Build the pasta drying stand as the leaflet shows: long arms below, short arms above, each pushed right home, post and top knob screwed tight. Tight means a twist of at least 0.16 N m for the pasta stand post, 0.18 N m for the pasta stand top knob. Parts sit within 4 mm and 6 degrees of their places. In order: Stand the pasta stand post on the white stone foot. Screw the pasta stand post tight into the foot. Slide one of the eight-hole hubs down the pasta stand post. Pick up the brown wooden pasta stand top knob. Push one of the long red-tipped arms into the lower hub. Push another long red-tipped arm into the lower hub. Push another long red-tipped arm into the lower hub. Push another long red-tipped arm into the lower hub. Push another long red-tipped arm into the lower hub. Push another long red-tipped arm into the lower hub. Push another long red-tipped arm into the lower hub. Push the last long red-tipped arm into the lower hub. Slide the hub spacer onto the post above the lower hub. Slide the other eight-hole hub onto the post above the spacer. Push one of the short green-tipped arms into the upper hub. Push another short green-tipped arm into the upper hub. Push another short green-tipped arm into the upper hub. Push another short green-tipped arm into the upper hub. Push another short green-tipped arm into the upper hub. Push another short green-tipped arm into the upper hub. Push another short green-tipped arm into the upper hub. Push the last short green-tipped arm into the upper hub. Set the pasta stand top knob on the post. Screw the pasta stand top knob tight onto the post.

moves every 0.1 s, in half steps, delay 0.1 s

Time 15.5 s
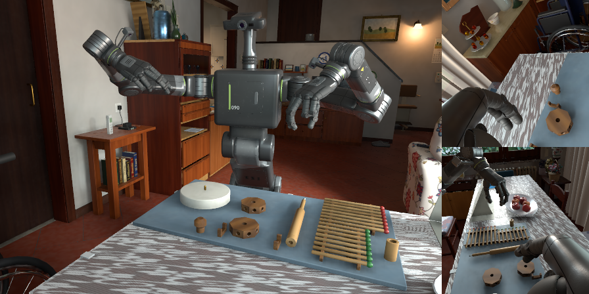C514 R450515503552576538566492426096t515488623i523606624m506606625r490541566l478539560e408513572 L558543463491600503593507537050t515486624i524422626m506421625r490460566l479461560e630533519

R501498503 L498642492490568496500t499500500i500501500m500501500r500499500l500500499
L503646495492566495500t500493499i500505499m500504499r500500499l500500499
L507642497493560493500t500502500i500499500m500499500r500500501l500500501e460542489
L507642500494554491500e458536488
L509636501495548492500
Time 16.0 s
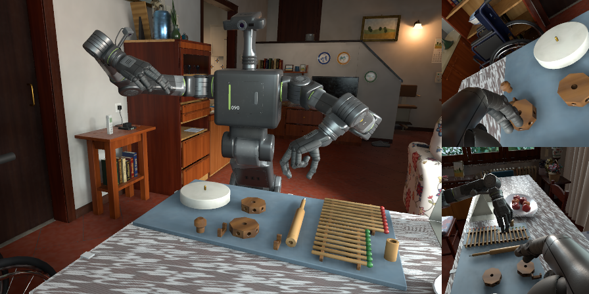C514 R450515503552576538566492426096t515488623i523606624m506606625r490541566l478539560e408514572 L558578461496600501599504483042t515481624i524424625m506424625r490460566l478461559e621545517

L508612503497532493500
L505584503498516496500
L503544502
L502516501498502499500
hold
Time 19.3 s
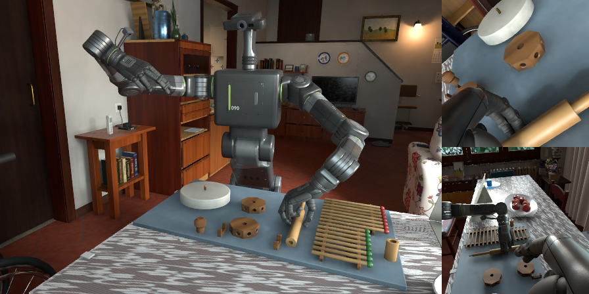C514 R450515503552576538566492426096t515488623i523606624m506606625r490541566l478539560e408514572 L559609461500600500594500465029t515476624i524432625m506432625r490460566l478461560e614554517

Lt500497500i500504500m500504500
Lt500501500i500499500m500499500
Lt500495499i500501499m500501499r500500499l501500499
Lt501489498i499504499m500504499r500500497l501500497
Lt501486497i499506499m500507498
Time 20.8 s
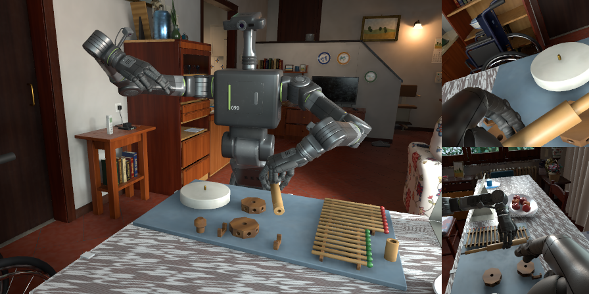C514 R450515503552576538566492426096t515488623i523606624m506606625r490541566l478539560e408514572 L536581471483594528598515508023t515473624i523435625m507435625r490459558l479460552e615551516

L392464573541450526500
L394470577543452530500
L397476579546454532500r500499499l500499499
L401480581547454534500
L409482580547458534500e501546532
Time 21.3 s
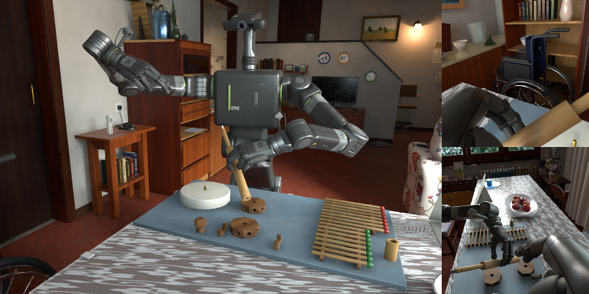C514 R450515504552576538566492426096t515488623i523606624m506606625r490541566l478539560e408514572 L508573490448572545581526552023t515473624i523435625m507435625r490458556l478458551e616561522

L418482576548460536500e498544532
L433482569550466537500e493544533
L443482563552468538500e490550539
L457482553555472537500
L469484542556474538500
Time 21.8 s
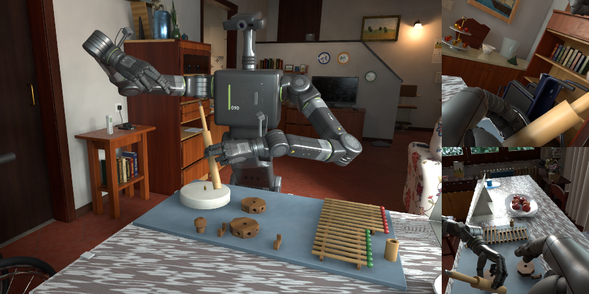C514 R450515504553576538566492426096t515488623i523606624m506606625r490541566l478539560e408514572 L490567507416527548553515584023t515473624i523435625m507435625r490458556l478458551e615573531

L485492528552480533500
L498508515542486527500
L504514505527492517500
L504510500514496509500
hold
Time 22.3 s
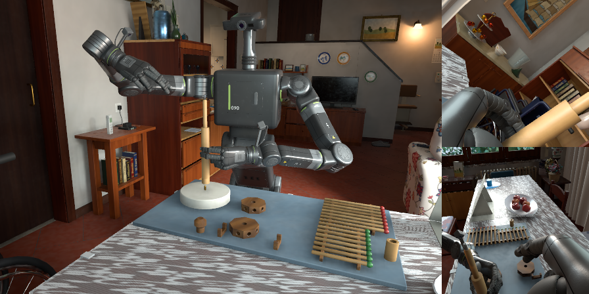C514 R450515504552576538566492426096t515488623i523606624m506606625r490541566l478539560e408514572 L489567509410500543543500590023t515473624i523435625m507435625r490458556l478458551e613582541

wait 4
L503498502
hold
hold
hold
L496490502499510494500
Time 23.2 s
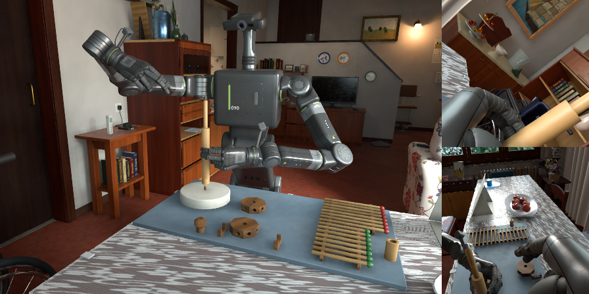C514 R450515504552576538566492426096t515488623i523606624m506606625r490541566l478539560e408514572 L489567509410500543543500590023t515473624i523435625m507435625r490458556l478458551e613582541

L490486501498524489500
L489488498498538489500e467486462
L495496497500548496500e446506480
L502502497504546505500
L507504493504536512500
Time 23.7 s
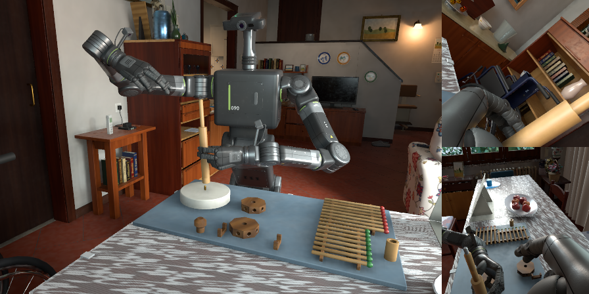C514 R450515503552576538566492426096t515488623i523606624m506606625r490541566l478539560e408513572 L487567509427504568568498573023t515473624i523435625m507435625r490458556l478458551e605580534

L509506494502520511500
hold
hold
hold
L501506503
L498514503
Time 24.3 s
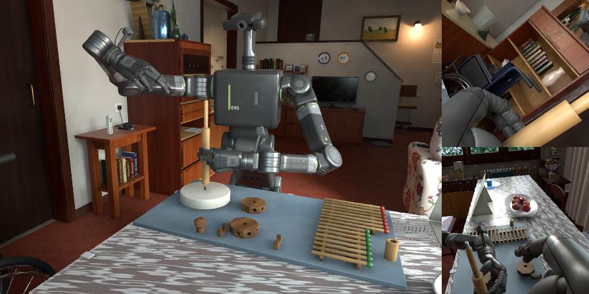C514 R450515504552576538566492426096t515488623i523606624m506606625r490541566l478539560e408514572 L488568509433500574574500567023t515473624i523435625m507435625r490458556l478458551e601582535

L500520504502500501500
L501518503
L502520501
L502516501500504500500
L501512498500516500500
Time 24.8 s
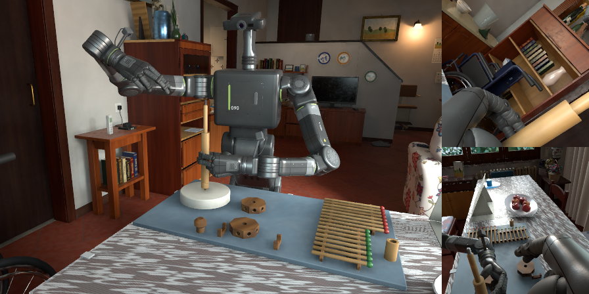C514 R450515504553576538566492426096t515488623i523606624m506606625r490541566l478539560e408514572 L488573509433499574574500567023t515473624i523435625m507435625r490458556l478458551e599584537

L499504497498528499500
L498504496499536497500
L497502498499538497500
L497502498500540500500
L497502498500540500500
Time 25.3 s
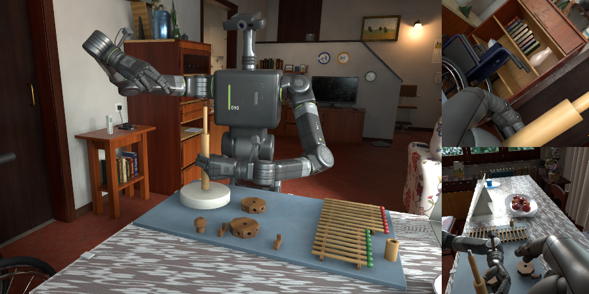C514 R450515504553576538566492426096t515488623i523606624m506606625r490541566l478539560e408514572 L488573509454499589589500546023t517473624i523435625m507435625r490458556l478458551e588579529

L497502498500540500500
L497502498498540499500t498486496i500505499m499506498r500499500
L497502498498538499500
L497500498498536499500
L498500499498524499500
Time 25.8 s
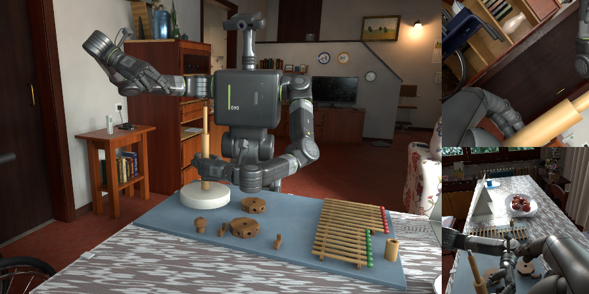C514 R450515504552576538566492426096t515488623i523606624m506606625r490541566l478539560e408514572 L487573509484499599599500516023t517473624i524435625m506435625r490457556l478458551e570568521

L500500500498512499500
hold
hold
hold
R512480500492488502500t500505501i500491501m500494500 Lt499493498i500503499m500503499
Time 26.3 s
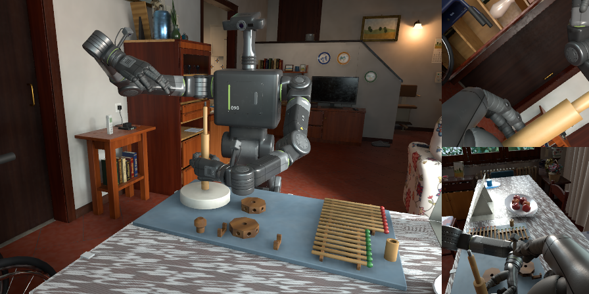C514 R450515504552576538566492426096t515488623i523606624m506606625r490541566l478539560e408513572 L487573509492500600600500508023t517473624i524435625m506435625r490457556l478458551e566566520

R522466502483476504500t500511501i500486501m500489500 Lt501500500i500501500m500501500
R538460503473460504500t500511501i501486500m500488500 Lt500501500i500499500m500499500
R546468506467450507500t500512500i501489500m500488500 L504502500500496500500t500501500i500498500m500498500
R548478509463444510500t500512500i500488500m500488500 L507502500500482500500t499501500i500497500m500497500
R547492516463444510500t500512500i500487500m500488500 L511500502500466500500t499502500i500497500m500497500e581548521
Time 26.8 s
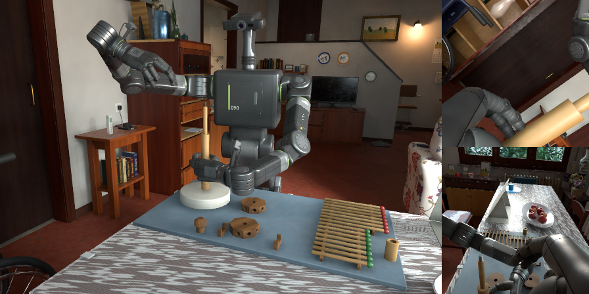C514 R457509504536586535587482454068t515504624i524585625m506589625r490541566l478539560e415509563 L487574509488500599599500512028t517476624i524433625m506433625r490457556l478458551e569568521

R544504521463442510500t500513500i500488500m500488500 L512500503500454500500t499507500i500492500m500492500r500502503l500501503e601558531
R543512522464442512500t500511500i500488500m500488500 L511498505500450500500t499506500r500503504
R539522525465440514500t500510500i500493500m500488500e519498481 L510500504502450501500t499504500r500502507l501502506
R536530525465440514500t500509500i500495500m500493500 L508500505502452501500t499501500i499498500m500498500l501501503
R533534526467440515500t500508500i500497500m500495500e509498494 L508502505502452501500r500500504l500500502
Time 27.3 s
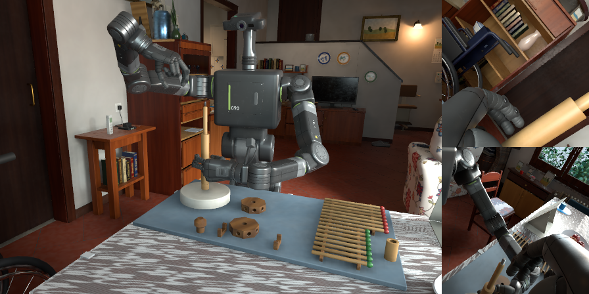C514 R465512508515597521599484501036t515520624i524570625m506572625r490541566l478539560e420509558 L488574509454500589589500546041t516482624i524426625m506426625r490460562l478460555e591580530

R532538528469440516500t500503500m501496500e506490494 L508500505500454500500l500500502
R532540528470440517500t500499500i500499500m500499500e503482499 L507498504500468500500r500500502
R532542525473440516500t500504499i500497499m500497499r500500499l501500499e504480500 Lr500500502
R531538522476438516500t500502500i500499500m500499500r500499500l501500500e506466502 Ll500500502
R530532519477438514500t500503500i500499500m500498500e512462496
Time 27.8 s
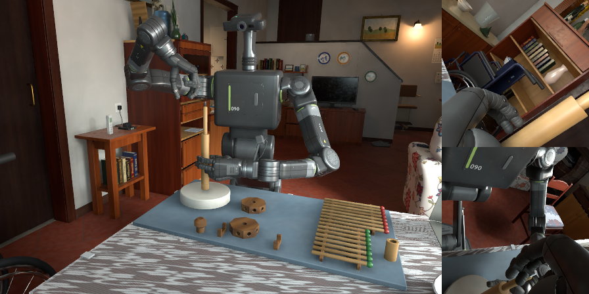C514 R472523514496600496582506557025t515527624i524566625m506567625r490540566l479539559e421504558 L488574509433500574574500567042t515482624i523425625m506425625r490460566l478460558e600584537

R534528514479438515500t500506499i499497500m500497499r500500498l500500498e520456494
R541512507481436514500t500499500i500501500m500501500r500501500l500499500e534446488
R549500498484434514500t500498500l500500501e552438478
R555484488488434511500m500502501r500500501l500500501e565436475
R552476481493444507500e570440476
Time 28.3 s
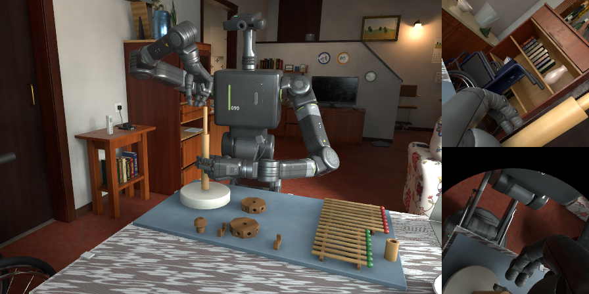C514 R481526514491597479545523586025t515527624i524567625m506567625r490541566l479539560e430491554 L488575509433499574574500567042t515482624i523425625m506425625r490460566l478460559e600584537

R544480479497460505500e564456477
R526486486499478502500e543472485
R510494495
R499498502500498500500
hold
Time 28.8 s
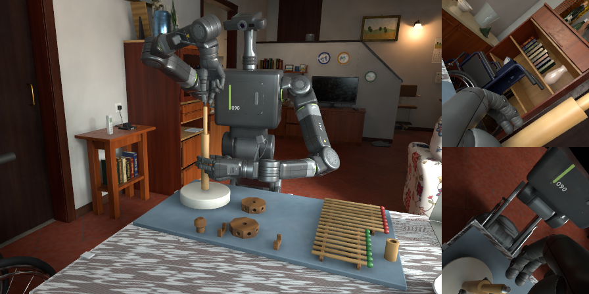C514 R488523510494597475522526594026t515526624i524567625m506567626r490540566l479539560e439485552 L488575509433499574574500567042t515482624i523425625m506425625r490460566l478460559e600584537

hold
hold
R501516503t500502500i500498500m500497500
R499532502498502499500t500503500i500499500m500498499
R499540502t501510498i499496499m500495498r500500498l500500498
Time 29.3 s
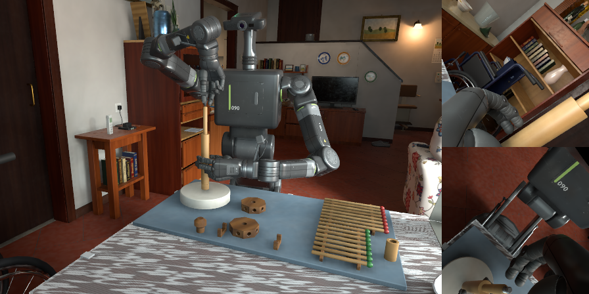C514 R488526510494597475522526594023t515528624i524566625m506565625r490540566l479539560e438487551 L488575509433499574574500567042t515482624i523425625m506425625r490460566l478460559e600584537

R499532502t500501500i500499500m500499500r499500500l501500500
R501520503t500506498i500497499m500497499r500500499l500500499
R501506503t499497501i500500501m500501501r500500501l500500501
Rt500501500i500499500m500499500
Rt501506499i500497499m500497499r500500498l500500498
Rt500498501i501500500m500501500r500500501l500500501
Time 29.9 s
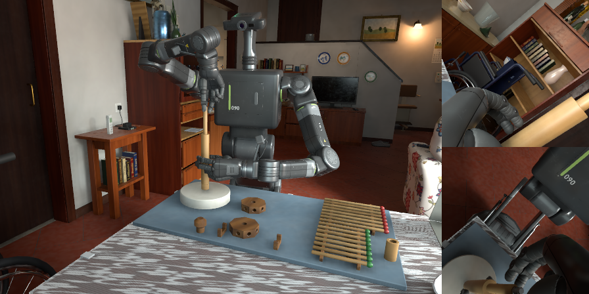C514 R488531510494597475522526594017t515532623i523564625m506563625r490540566l479539559e437489551 L488575509433499574574500567042t515482624i523425625m506425625r490460566l478460559e600584537

Rt500501501i500497501m500497501r500500501
Rt499496501i500498501
R501498503499502502500i500495500m500496500
Rt500497500i500494500m500495500
R501498503500504500500m500495500
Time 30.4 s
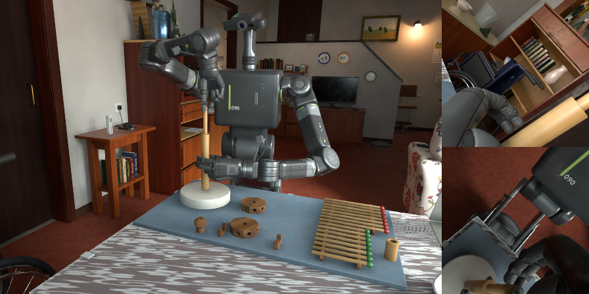C514 R488531510494596474523526594014t515530624i524559626m506559625r490540566l478539560e437489551 L488575509433499574574500567042t515482624i523425625m506425625r490460566l478460559e600584537

R499498502500506500500i499500500m500495500
R500498500500520500500t500504500i499497499m500499499l501500499e497494505
R500498500500540500500t501508498i499495498m500498498r500500498l501500498
R501498498498568499500t501513497i499493498m500495497r500500497l501500497
R503498499498596499500t501512496i499492497m500494497r500500497e468490527
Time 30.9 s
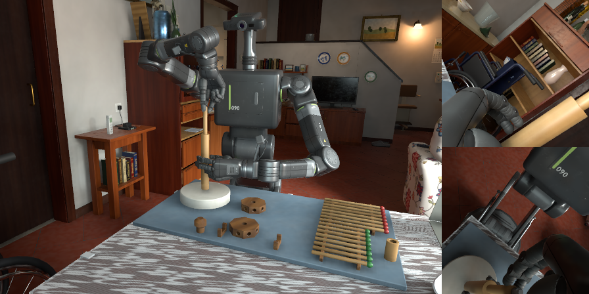C514 R488531510489597476540526588009t515533624i524557626m506557625r490540565l479539559e435489553 L488575509433499574574500567042t515482624i523425625m506425625r490460566l478460559e600584537

R504498498498616499500r500500497l501500497e465478537
R502498497498624499500i498493497m499493497r500500497 L501498503
R502498497498628499500r500500497l500500498e462468552
R499498497498626499500t503510497r500500497l500500498
R499498497499626497500l500500498e477456554
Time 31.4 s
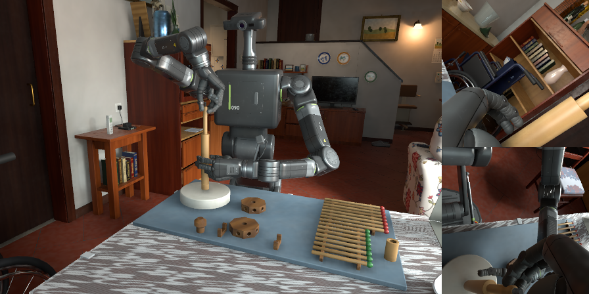C514 R488531510473596498596527506007t514534623i524556625m506556625r490540560l479539555e427482563 L488575509433499574574500567042t515482624i523425625m506425625r490460566l478460559e600584537

R499498497499624497500t503511497i498492498r500501497l500501498
R499498497498626499500e503436554
R498498499498624499500t503509498i499493498m500495498l500501498
R498498499500624500500t503507498i499495498m500496498r499501499e541420547
R497498501500624500500t503508498l500501499
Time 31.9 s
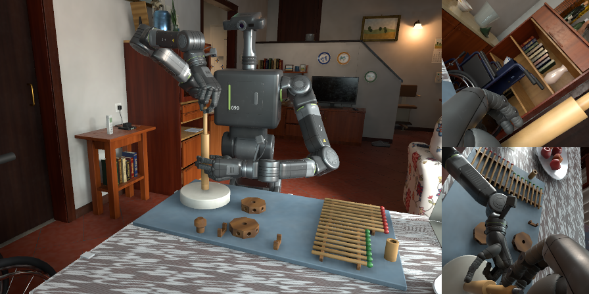C514 R488531509484597520561526425007t514534624i524555626m506556625r491541557l479540552e428467575 L488575509433499574574500567042t515482624i523425625m506425625r490460566l478460559e600584537

R497498501500624500500t503510497i498494498m500495498r499501499e577418535
R496498502500622500500t504512496r500501499l500501499e566442519
R496498502500622500500i498493497m500494497e541478491
R498498503500622500500r500501499e520508468
R498498503500624500500i498492497e525510461
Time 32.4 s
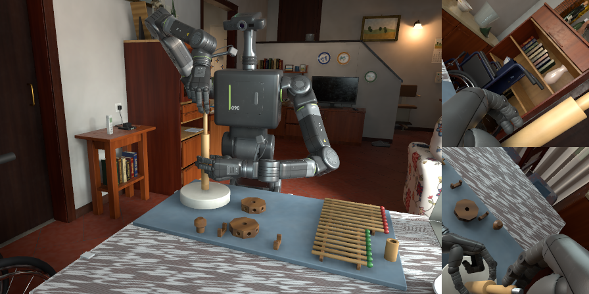C514 R488531509509597524467526409007t514534624i524556625m506556625r490542556l478542551e440457577 L489575509433499574574500567042t515482624i523425625m506425625r490460566l478460559e600584537

R498498506500626500500e538506463
R500498507502628501500e549500465
R501498506502626501500e538514455
R501498506503626499500e525524450
R501498506501624498500
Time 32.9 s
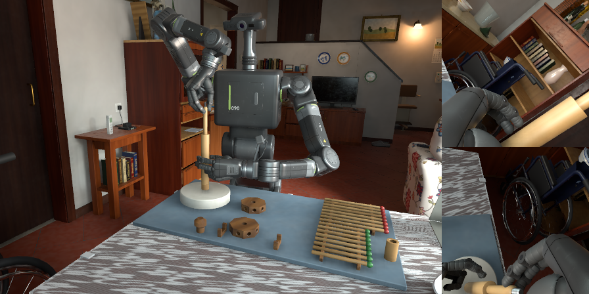C514 R487531510526597501404526493007t514534623i524556625m506556625r490543556l478542550e448459568 L489575509433499574574500567042t515482624i523425625m506425625r490460566l478460559e600584537

R504498505501606498500
R503498502502562501500
hold
hold
R502498501499500497500
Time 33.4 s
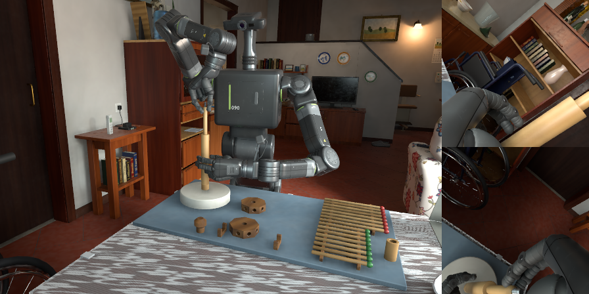C514 R487532510523597489411525538007t514534623i524556625m506556625r490543556l478542550e453460565 L489575509433499574574500567042t515482624i523425625m506425625r490460566l478460559e600584537

hold
hold
R503498499501498498500t503510497i498494497m500496498
Rt501504499i499498499m500498499
R503498499501494498500t500499500i500501500m500501500
R501498498500488500500i500501500m500501500
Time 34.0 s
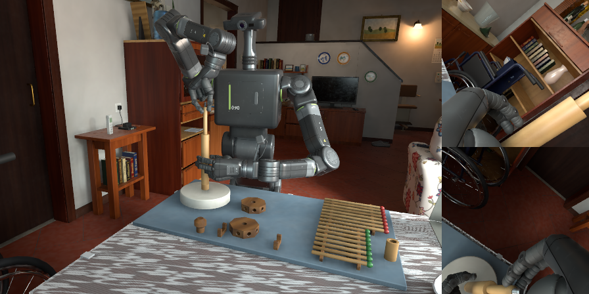C514 R488532510523597489411526538007t514534624i524557625m505556625r490543556l478542550e452460565 L488575509433499574574500567042t515482624i523425625m506425625r490460566l478460559e600584537

R501498498500470500500t500498500i500501500m500502500
R501498498500446500500t500497500i500502500m500503500
R501498498501414498500t500496500i500504500m500504500
R501498498501392498500t500498500i500503500m500504500e453510518
R501498498500380500500t500501500
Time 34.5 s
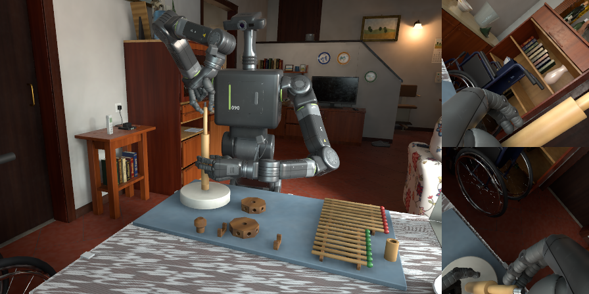C514 R488531509526597500403526497016t514530624i524560625m505561625r490543556l478542550e446462566 L489575509433499574574500567042t515482624i523425625m506425625r490460566l478460559e600584537

R503498499499376502500t501501500i500503500m500502500r500499502l500499501
R503498499499374502500i500503500m501502500r500499504l500499503e433532516
R503498499500374500500t501499501r500498507l501498506
R504498500500374500500r500499506l500500504e435546513
R506498502500374500500l500500502
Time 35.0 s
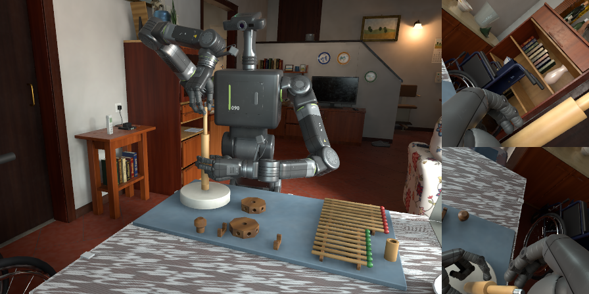C514 R488531509512597523454526415019t515530624i524564626m506564625r490541561l478540555e430470570 L488575509433499574574500567042t515482624i523425625m506425625r490460566l478460559e600584537

R505498503499374502500r500500502l500500502e450554501
R505498503500374500500r500500502
R505498503500374500500r500500502
R505498503500376500500r500500502l500500502e479558477
R504498505500374500500
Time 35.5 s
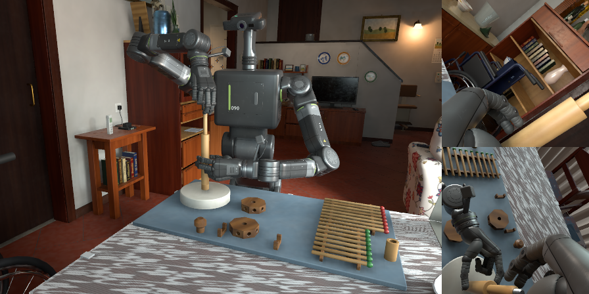C514 R488531509486597522551526418020t515529625i524564626m506564625r490540565l478540558e421484567 L488575509433499574574500567042t515482624i523425625m506425625r490460566l478460559e600584537

R503498507500374500500l501500501
R502500508500374500500e514546459
R503498507500372500500l501499501
R503498507500374500500e532530457
R500498507500374500500
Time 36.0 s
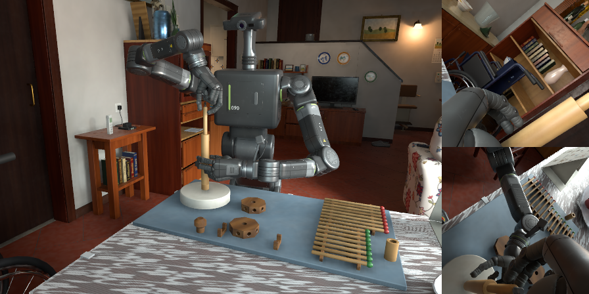C514 R488531510474597496595526515020t515529625i524564626m506564625r490540566l479539560e425495557 L488575509433499574574500567042t515482624i523425625m506425625r490460566l478460559e600584537

R498498506499374502500e543518459
R497500505499374502500e545510462
R497500505499374502500e547476475
R497498505502374501500e548440492
R497496505501374503500e546420506
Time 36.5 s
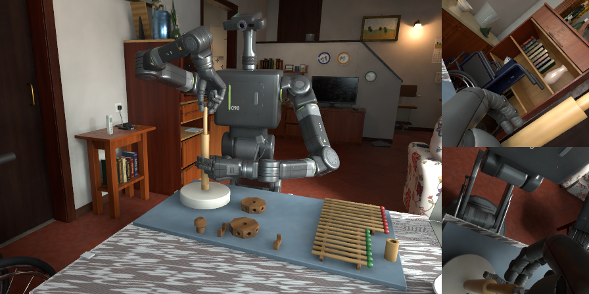C514 R488532510489596476544527586020t515529625i524564626m506564625r490540566l479539560e435493551 L488575509433499574574500567042t515482624i523425625m506425625r490460566l478460559e600584537

R496496502501382503500e541430510
R496498502500422500500e525460506
R497498501500466500500
R499500502500492500500
hold
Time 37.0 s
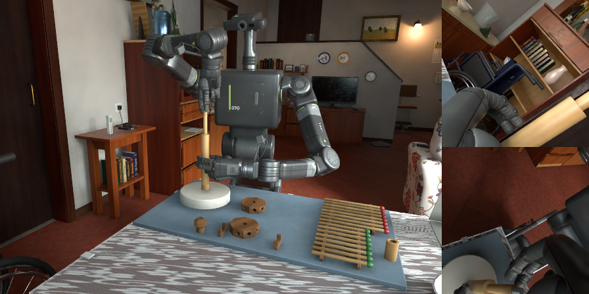C514 R488531510505596474480526594020t515529625i524564626m506564625r490540566l479539560e440483552 L489575509433499574574500567042t515482624i523425625m506425625r490460566l478460559e600584537

R501498503
Rt500506500i500494500m500496500
hold
R501498503500502500500t500506500i500494500m500496501
Rt500505500i500494500m500496501
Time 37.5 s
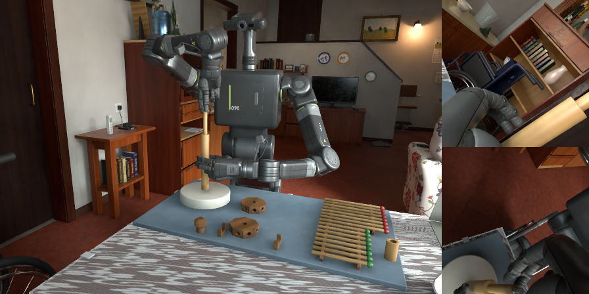C514 R488531510505596474481526595011t515534625i524559626m506560625r490540566l479539560e440483552 L488575509433499574574500567042t515482624i523425625m506425625r490460566l478460559e600584537

R499498502500504500500t500500499i500499500m500495500
R499498502500508500500t500500499m500494499
R501498503500520500500t501507498i499495498m500498498
R502498501498540499500t501513497i498493498m500496498r500500497l500500498
R502498501498568499500t501515496i498492498m500495497e489492510
